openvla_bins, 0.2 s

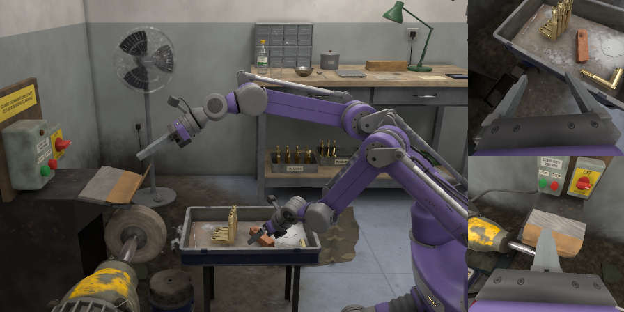R -250 -2 1190, -84 55 -4, -25 -33 91, 0. L 94 291 1567, -41 50 76, 80 -21 57, 80. Camera 971, 0 -94 -34

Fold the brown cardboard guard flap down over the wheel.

123 141 135 128 128 128 4 128 128 128 128 128 128 255
